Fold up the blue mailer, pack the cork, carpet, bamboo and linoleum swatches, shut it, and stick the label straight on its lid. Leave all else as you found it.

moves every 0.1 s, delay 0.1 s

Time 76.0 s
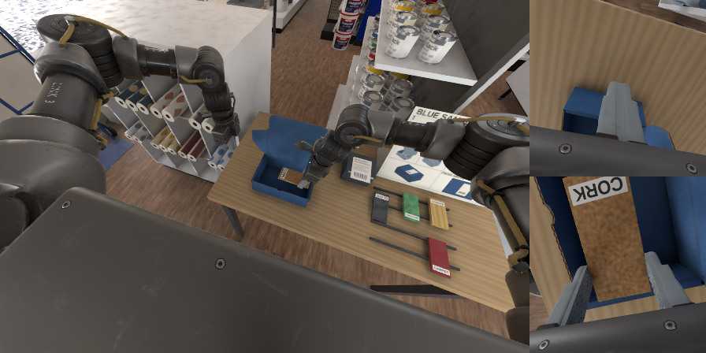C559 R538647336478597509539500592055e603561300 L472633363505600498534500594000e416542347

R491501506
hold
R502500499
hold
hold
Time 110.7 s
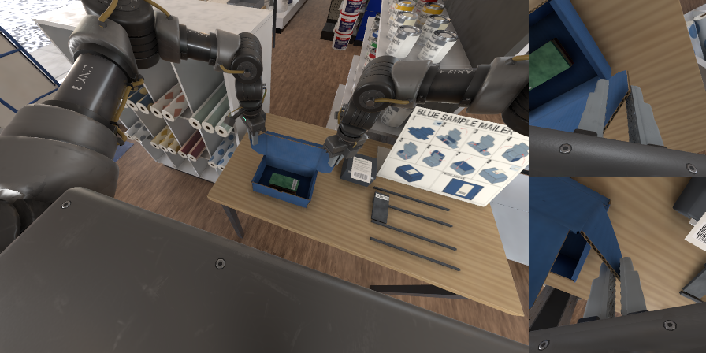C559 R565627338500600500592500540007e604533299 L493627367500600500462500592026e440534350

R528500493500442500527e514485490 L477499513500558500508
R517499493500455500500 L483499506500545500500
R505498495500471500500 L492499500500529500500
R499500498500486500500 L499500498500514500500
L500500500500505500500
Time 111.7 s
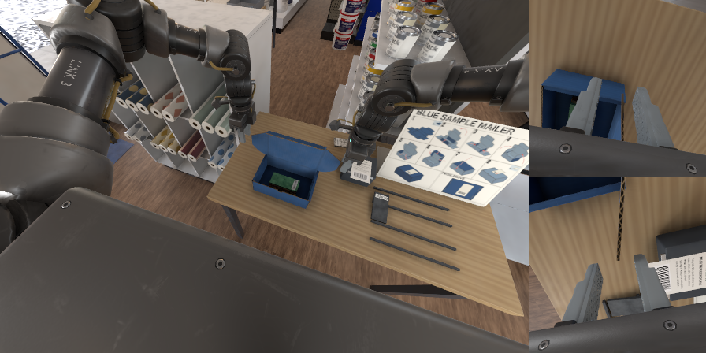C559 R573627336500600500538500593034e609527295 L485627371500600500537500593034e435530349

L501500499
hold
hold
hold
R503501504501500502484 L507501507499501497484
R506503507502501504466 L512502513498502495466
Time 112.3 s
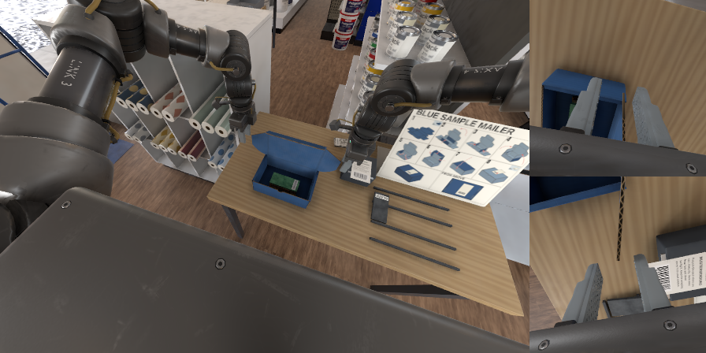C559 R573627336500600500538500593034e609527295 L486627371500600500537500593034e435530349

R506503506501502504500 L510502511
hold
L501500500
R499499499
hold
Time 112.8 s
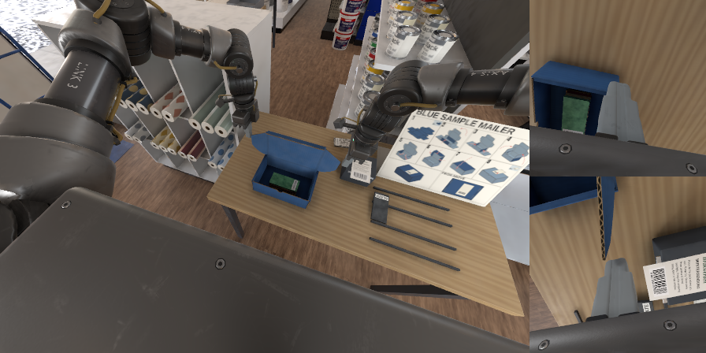C559 R575628338495600502539500592000e611529294 L489628374504600498539501592000e437531349

L501500500500500499500
R498500501 L503500499
R494500500 L505500495
R487501493 L504500486e500496499
R481501485 L503501476
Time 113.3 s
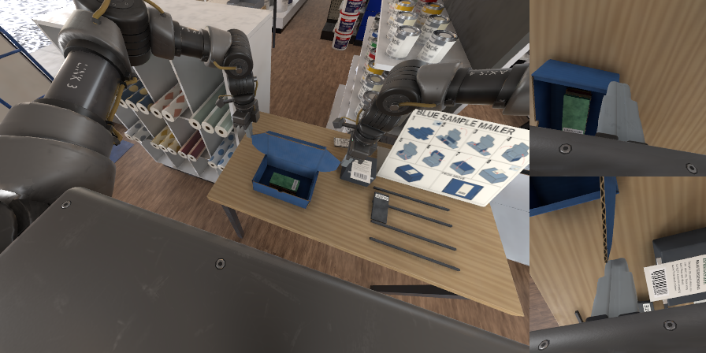C559 R574628338495600502539500592000e611529294 L490628374505600498539500592000e437532349

R476502483 L505502471
R472502487 L510502471
R471502492 L515502473
R470502497 L518502476
R472502501e480500509 L521502481
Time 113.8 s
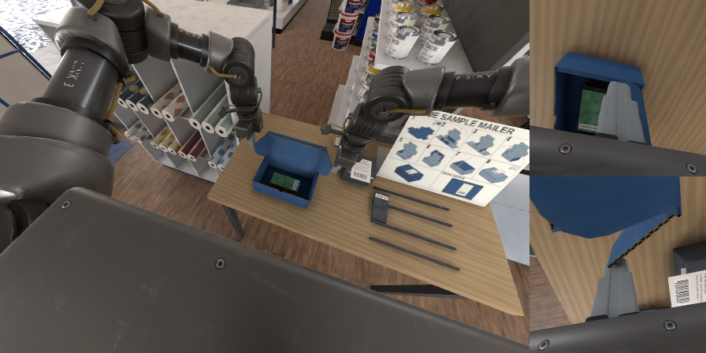C558 R563628332496600502539500592000e607530297 L493628361505600498539500592000e437531349

R473502502 L521502483
R480507493 L510507481
R486514483 L498514478
R490521478 L491521477
R491524479 L491524479500500500500e498514502
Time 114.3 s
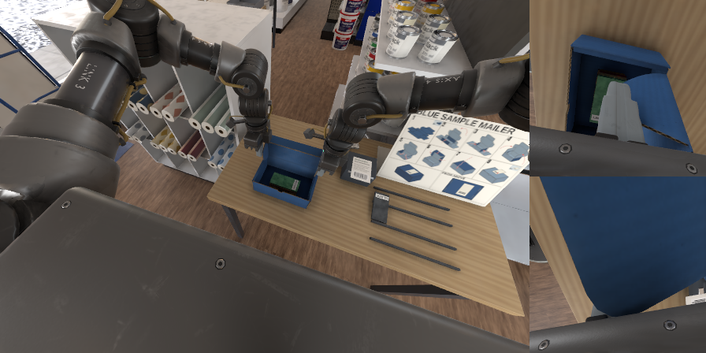C559 R551631329496600502539500592000e600532300 L499631351505600498539500592000e442533350

R493527482501500500500 L492527482501500500500
R495529486502500499500 L494529486502500499500
R496529489505500498500 L496529489505500498500
R497525491508500497500 L496526492508499497500
R503513491 L493519496510500499500
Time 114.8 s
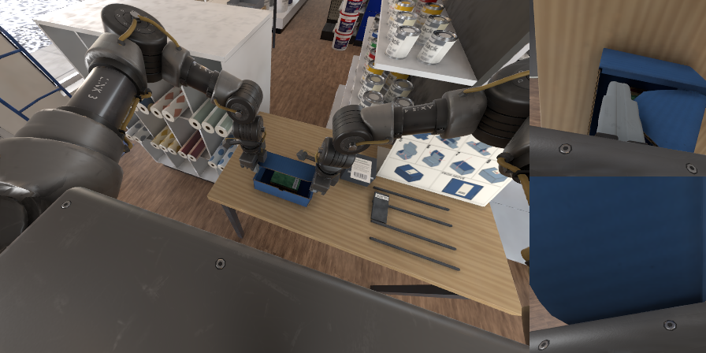C559 R548644321497600505539496592000e599542302 L495644343506600502539496592000e440542351

R509499491503500499522e508495497 L490511500510500501500
R510483495e510482495 L493508501508500501500
R506472498502500500540e506475495 L498509500506500500500
R502465502502500500539e506470494 L500510500
R499464503502500500540 L500510500
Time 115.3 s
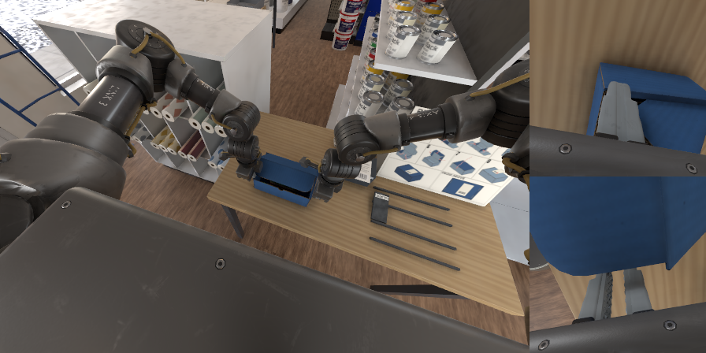C558 R550643318499599512539490591013e601538301 L492650342507598516538483591000e441547351

R494466504501500500532 L500507501
R487471507501501500519
R471484514501500500500
R455498520
R446506523500500500500e447507516
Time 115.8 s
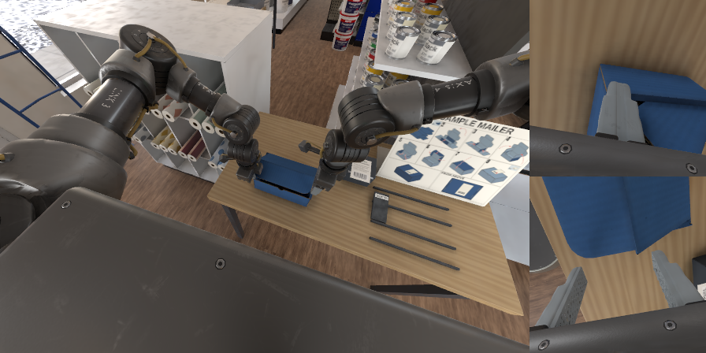C558 R545627321499599516540486591068e597527301 L493652343508598518539480590000e441549352

R449507522e448506512
R467505515e466505507
R487502506
hold
hold
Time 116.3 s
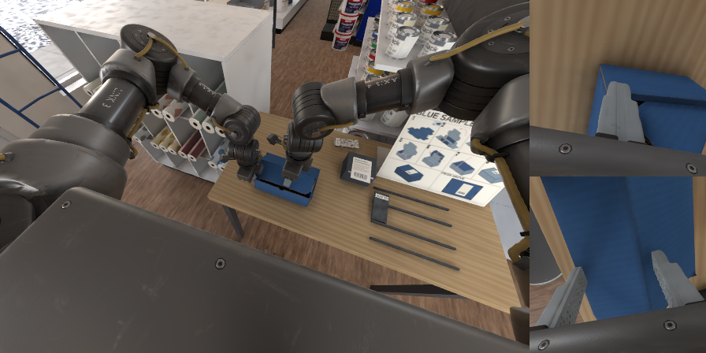C558 R526629329499599515540486591068e578530306 L493652342508598518539480590000e443549352

hold
hold
hold
R501501503
hold
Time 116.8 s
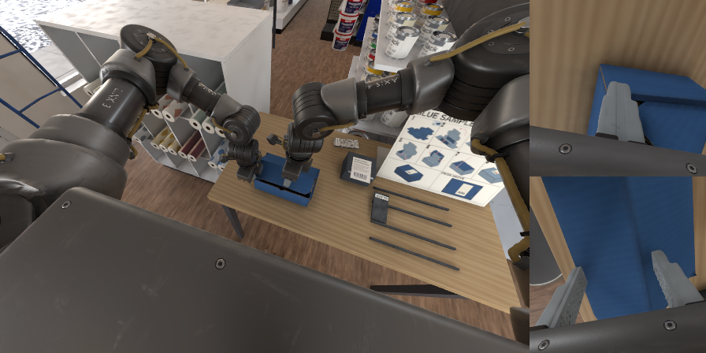C558 R526629329499599516540486591068e578530306 L493652342508598518539480590000e442549352

hold
hold
R503511507
R506521512
R507526516
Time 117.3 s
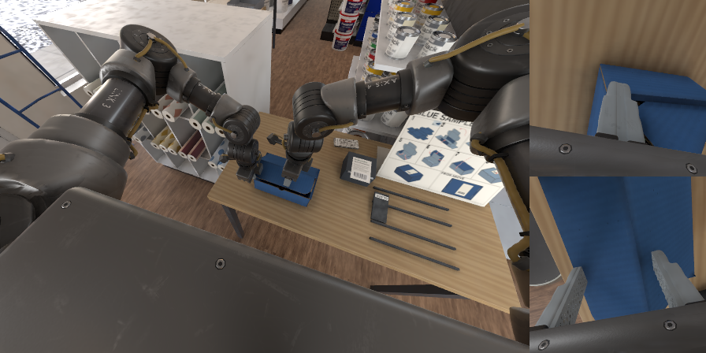C558 R526629330499599516539486591068e578531307 L493652342508598518539480590000e442549352

R507524517
R507522517
R507521517
R505518512
R503515506
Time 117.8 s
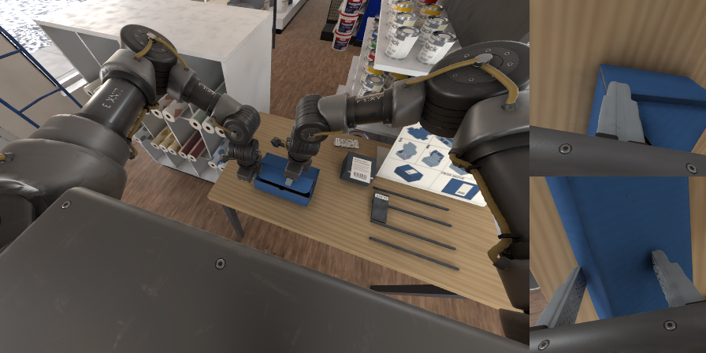C558 R530641337499599515540487591069e579541308 L493652343508598518539480590000e442549352

R500514500
R498516495500501500519
R496513491
R495510488499500500520e495503501
R495508488
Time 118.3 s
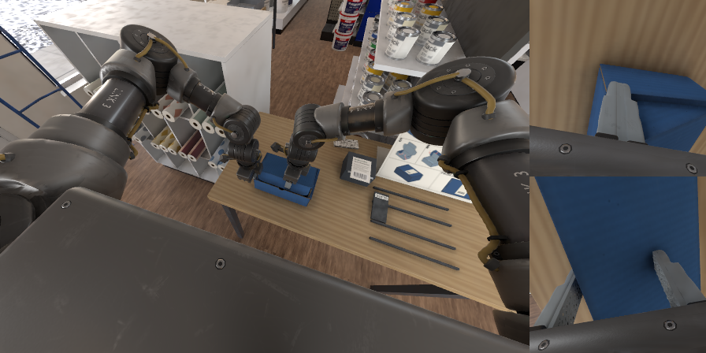C558 R529646337500599517540485590071e578545309 L493652343508598518538480590000e442549352

R495508488
R495511490
R496512495
R497513498
R498512499
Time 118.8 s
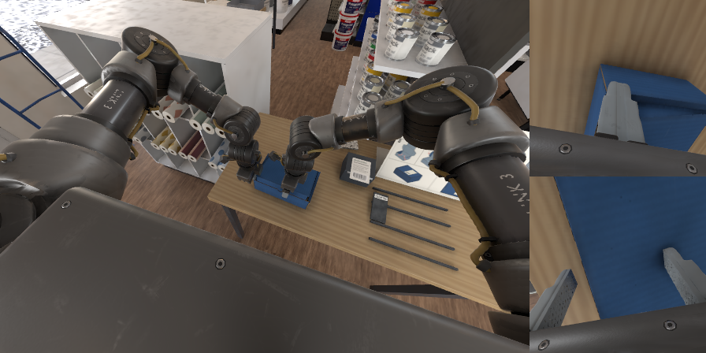C558 R528652332500599517540484590090e576548309 L493653342508598518539481590000e442550352

R498511499
R498510500
R498509500
R498508500
R498509500
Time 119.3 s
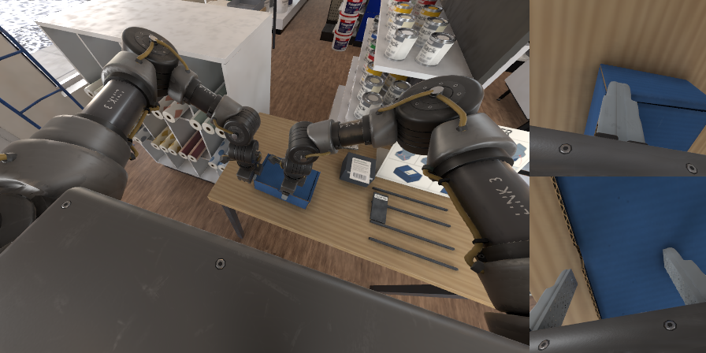C558 R528655332500599517540484590090e575551309 L493653343508598518539480590000e442550352

hold
hold
R499497499 L499491504497500500500
R501485498497499502486 L498475510494501500500
R513474495502498502500 L495459525486503499500
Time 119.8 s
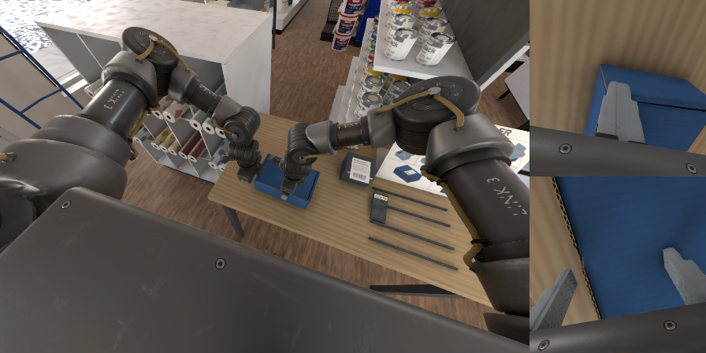C558 R528655332501598518540483590090e575551309 L493652343508598517539481590000e441549352

R527470489509496501470 L492456533480505499500
R540471486514494501500e546473490 L495467525485504498500
R546476486516493501481e548479487 L500486510493502499500
R551482488519492500500e553488483
R551488490522492500494e558501478 L501501501
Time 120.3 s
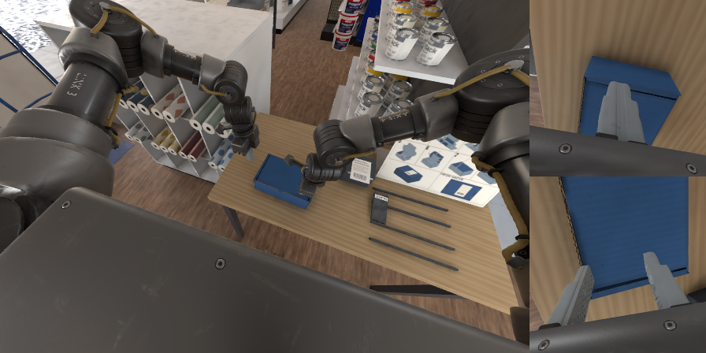C559 R539643328498595530535472590053e593540304 L491637353509599496543500590000e431538350

R542493494521492500500
R534498496518493500500
R528500498516494500500
R526502498515494500494
R524502499513495500500
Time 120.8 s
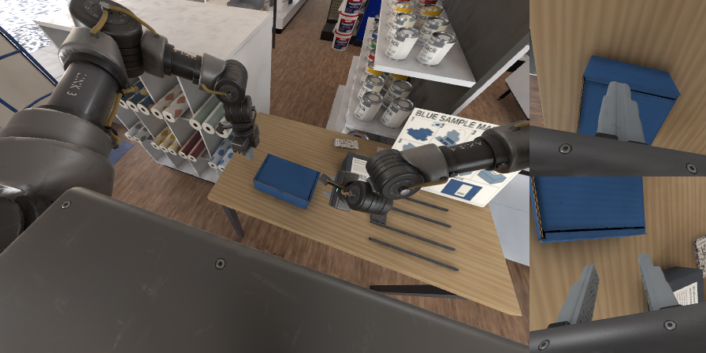C559 R560639324493580560523443579042e621547291 L491637353509599495543500590000e431538350

R522501499512496500500
R519500500512496501500
R520500500512496500500
R522499502513496500496
R530501503518495500500e515537438
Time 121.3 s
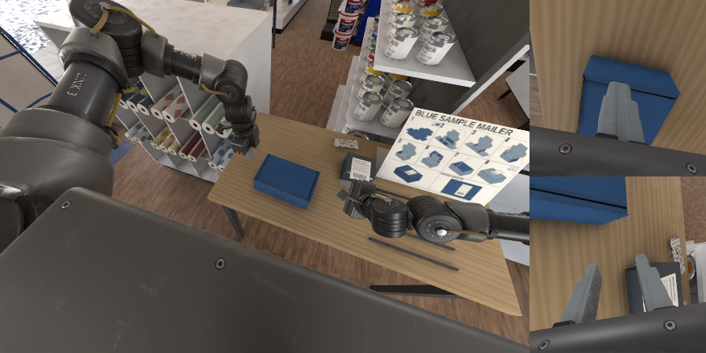C559 R572640323488565575517427566036e646573258 L490637353509599495543500590000e431538350

R541503504524495499496e511532439
R551505505529498496500e505530447
R553507506530501495500e497529463
R545512507526504494500e490530480
R534516510520505495500e486530495
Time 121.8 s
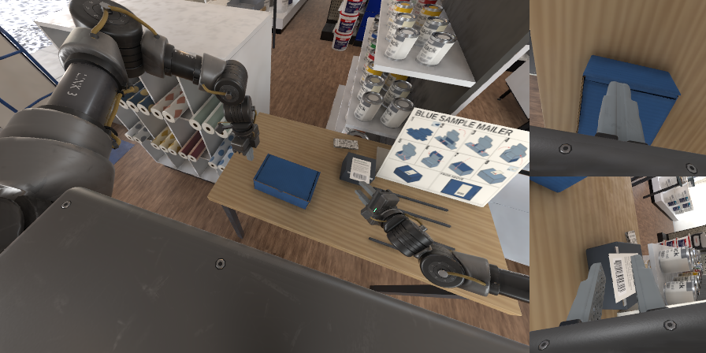C558 R593642324486534593510407536028e650588232 L490637353509599495543500590000e430538350

R518521513513503497500
R506524514507501499497
R500519510
R498509505
R499502501
